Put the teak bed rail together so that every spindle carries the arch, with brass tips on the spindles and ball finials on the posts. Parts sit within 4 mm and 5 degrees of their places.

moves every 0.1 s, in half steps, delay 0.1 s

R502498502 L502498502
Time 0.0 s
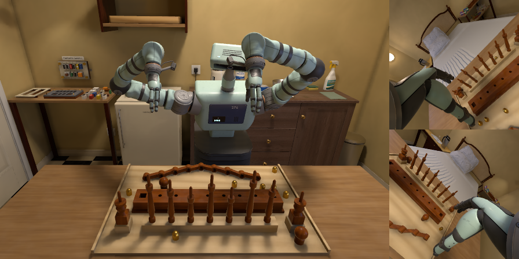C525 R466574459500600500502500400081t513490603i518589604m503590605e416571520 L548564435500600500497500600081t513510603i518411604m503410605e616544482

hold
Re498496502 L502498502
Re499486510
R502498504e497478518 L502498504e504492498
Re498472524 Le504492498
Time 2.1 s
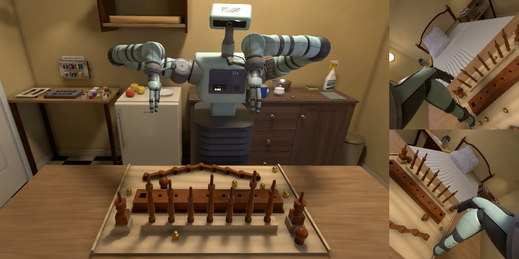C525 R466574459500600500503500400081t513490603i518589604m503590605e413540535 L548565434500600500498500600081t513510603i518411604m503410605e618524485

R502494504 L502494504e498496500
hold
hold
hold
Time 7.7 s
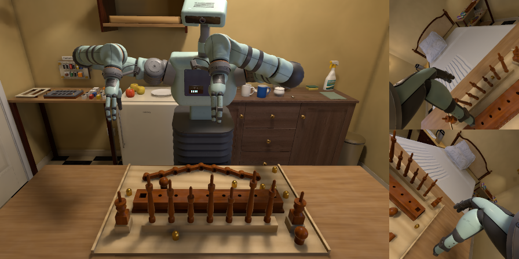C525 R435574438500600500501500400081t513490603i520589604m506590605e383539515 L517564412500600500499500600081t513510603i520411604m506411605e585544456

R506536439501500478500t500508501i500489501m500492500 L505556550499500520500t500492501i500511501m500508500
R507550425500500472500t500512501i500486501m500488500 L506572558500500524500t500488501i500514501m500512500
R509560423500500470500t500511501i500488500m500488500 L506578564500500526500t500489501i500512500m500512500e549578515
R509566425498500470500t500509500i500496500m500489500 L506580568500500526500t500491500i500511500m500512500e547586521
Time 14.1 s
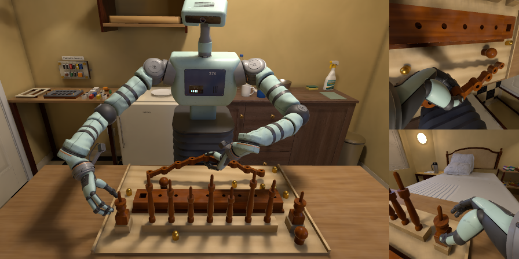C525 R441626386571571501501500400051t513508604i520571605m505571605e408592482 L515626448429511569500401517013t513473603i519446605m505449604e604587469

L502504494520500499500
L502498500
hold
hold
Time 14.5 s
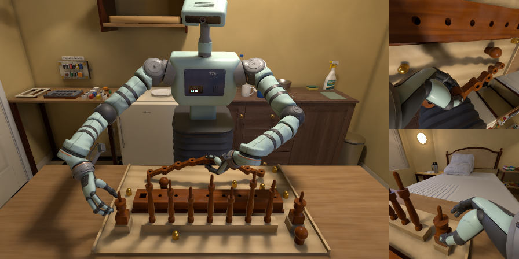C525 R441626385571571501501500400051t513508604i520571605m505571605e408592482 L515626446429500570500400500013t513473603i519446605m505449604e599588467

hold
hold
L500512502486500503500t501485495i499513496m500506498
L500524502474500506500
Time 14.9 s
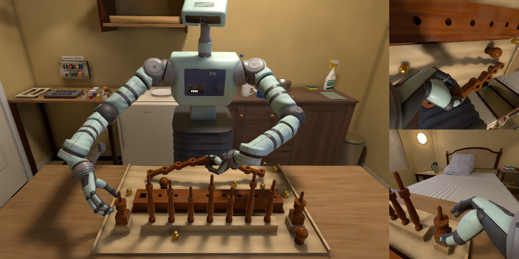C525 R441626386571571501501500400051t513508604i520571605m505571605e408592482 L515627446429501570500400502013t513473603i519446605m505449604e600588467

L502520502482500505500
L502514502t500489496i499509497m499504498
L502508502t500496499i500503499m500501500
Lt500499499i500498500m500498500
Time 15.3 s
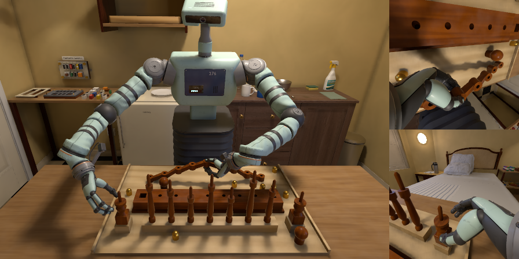C525 R441625386571571500501500400051t513508604i520571605m505571605e408592482 L515631446429507570503401512013t513476604i519448605m505451604e601591470

L502504502t500498500i500496501m500496501
Lt500498499i500496500m500496500
L502500502t500498499i500496500m500496500
Lt500501499i500494500m500492500
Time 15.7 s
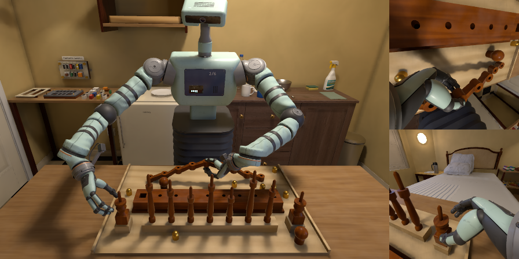C525 R441626386571571501501500400051t513508604i520571605m505571605e409592482 L515632446429507570503401512021t513480604i519445605m505448605e601591470

Lt500504500i500493501m500490501
Lt500505500i500495500
Lt500505501
L506496500i501498500m500498500
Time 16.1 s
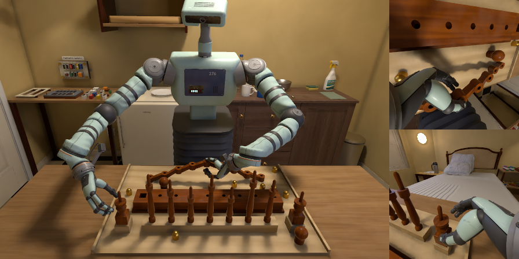C525 R441626386571571501501500400051t513508604i520571605m505571605e408592482 L515632446429507570503401512034t512484604i519438605m506438605e601591470

L527492480498500500500t500507500i501493500m500493500
L547486457494500500500t500506500i500492500m500492500
L559474450482500499500
L565462450470500498500i500497500
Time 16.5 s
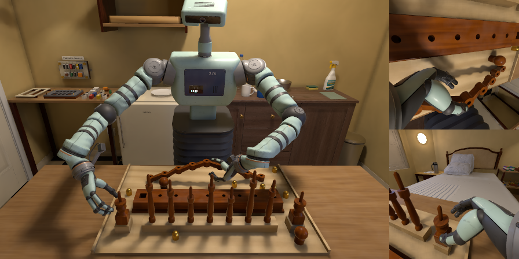C525 R441626386571571501501500400051t513508604i520571605m505571605e408592482 L522631439429509570503401516047t512491604i520431605m506431605e602589469

L567456452466500498500
L565452454466500500500
L565450454466500500500
L563452454466498500500
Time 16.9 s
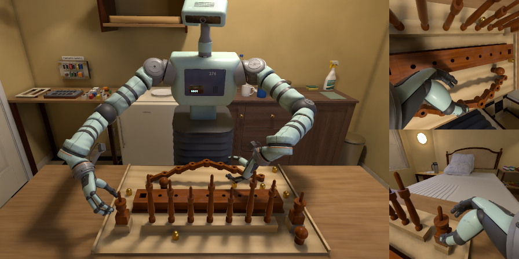C525 R441625386571571501501500400051t513508604i520571605m505571605e408592482 L536622428429527565502409541050t512492605i520429605m506429605e611582470

L563452454466498498500
L563452454466500498500
L563452456466500500500e521488511
L563454456466500500500
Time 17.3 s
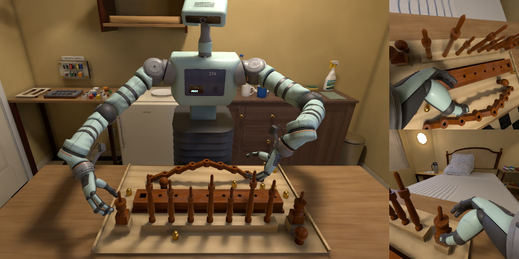C525 R441625386571571501501500400051t513508604i520571605m505571605e408592482 L550612417429544555501423563050t512492605i520429605m506429605e618576473

L565456454466500498500
L565458454466498498500
L567464454466498500500
L567472452466500500500
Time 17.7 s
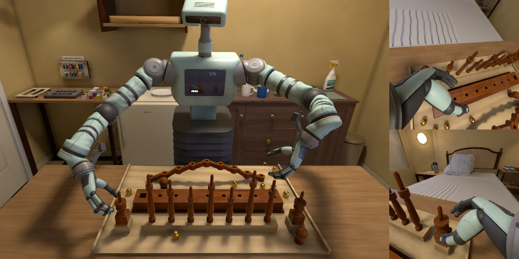C525 R441625386571571501501500400051t513508604i520571605m505571605e408593482 L565604405429557541500442581050t512492605i520429605m506429605e623573476

L569484452466500498500
L569500452466498498500
L563524456466498498500
L554546463466498498500
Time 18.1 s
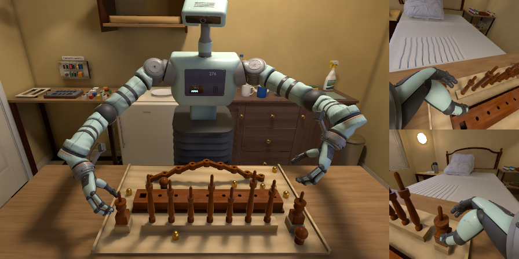C525 R441625386571571501501500400051t513508604i520571605m505571605e408593482 L580602393429566525500465594050t512492605i520429605m506429605e623574477

L538566474466498500500
L525578484466500500500
L514580495468500498500
L506574502472498498500
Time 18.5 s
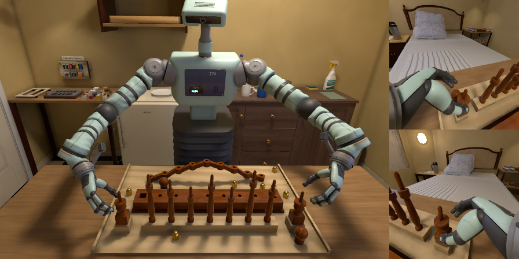C525 R441625386571571501501500400051t513508604i520571605m505571605e408593482 L588616387429570509500486599050t512492605i520429605m506429605e622585480

L502544502482498499500
L500512502
hold
hold
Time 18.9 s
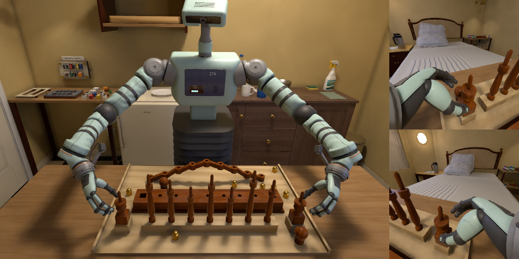C525 R441625386571571501501500400051t513508604i520571605m505571605e408593482 L589626386430571499499500600050t512492605i520429605m506429605e620593484

hold
hold
L496496502
hold
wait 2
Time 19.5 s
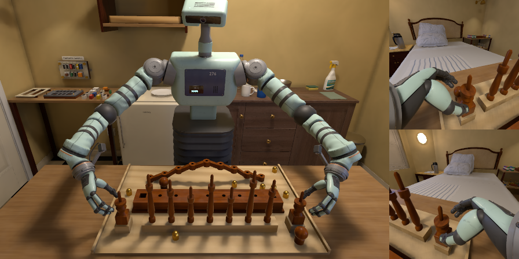C525 R441625386571571501501500400051t513508604i520571605m505571605e408593482 L588626386430571499499500600050t512492605i520429605m506429605e620593484

R508520501 L488516503
R516542499 L478538501
R520550499 L478546501
R520546501t500504501i500497500m500498501 L480544501t500497500i500503500m500503500
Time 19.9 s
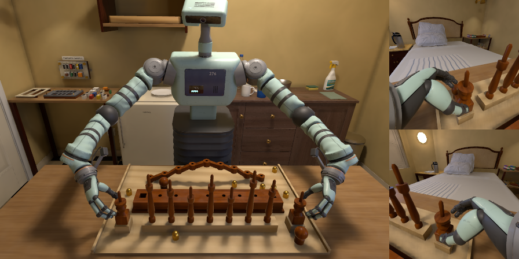C525 R443630385571571501501500400051t513508604i520571605m505571605e411595481 L586631386429571499499500600050t512492605i520429605m506429605e618595483

R514532503t500506501i500495500m500495501 L484532503t500495500i500505500m500505500
R508516505t500506500m500495500 L492518503m500505500
R504506504t500504500i500495500m500495500 Lt500495500i500505500m500505500
Rt500504500i500495500m500494500 L498498504t500496500i500505500m500505500
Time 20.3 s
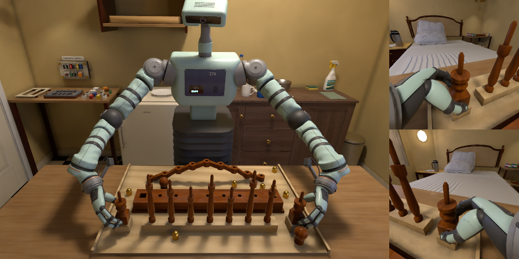C525 R446638385571571501501500400043t513511605i520567605m505567606e415598481 L583638386429571499499500600044t512489605i520433605m506433605e614598483

R500496502t500504500i500495500m500495500 Lt500496500i500505500m500505500
Rt500499500i500494500m500494500 Lt500496500i500506500m500505500
Ri500495500m500494500 Lt500499500i500506500m500505500
Rt500501500i500499500m500499500 Lt500497499i500502499m500502499
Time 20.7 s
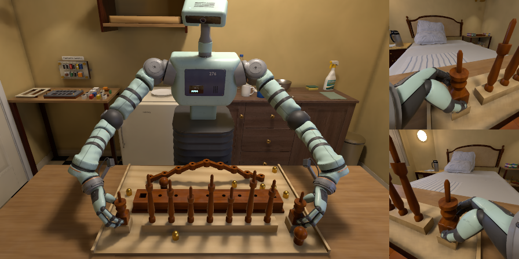C525 R446639385571571501501500400034t513514605i520561606m505561606e415598481 L583639386429571499499500600034t512485605i520439606m506439606e614598483

Rt500511498i500498499m500498498 L500496502t501488498i499504499m500504498
R500490502t501520496i499495498m500495497 L500492502t502480495i499507498m499507497
R500466502t502523495i499490498m500491497 L500466502t502478495i499509498m499509497
R502438506500500502500t502520495i499490498 L498438506i499511498m500510497
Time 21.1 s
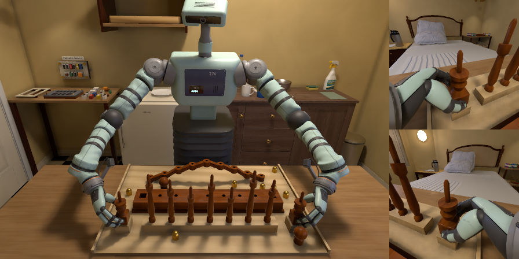C525 R446639385571571501501500400032t513516604i520560605m506560605e415598481 L583639386429571499499500600031t513484604i520440605m505440605e614598483

R512428527504500506500t502521495i499489497m499490497 L488428527506500496500
R523434553509500509500 L475434552511502491500m500510497
R535456576515498515500 L465456574515502485500
R542482592519498517500 L458482589519500483500
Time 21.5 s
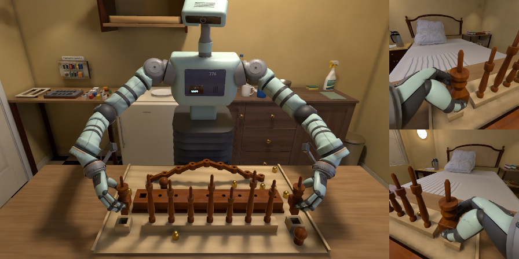C525 R449626390567574503500503400031t513516604i520559605m505559605e405593485 L580625392432574502499496600031t513483604i520440606m506440605e623593487

R540500588517500515500 L457500587517500485500
R533510574513500513500 L465510572513500489500
R521506543508498507500 L479506541510502493500
L493502514504502498500
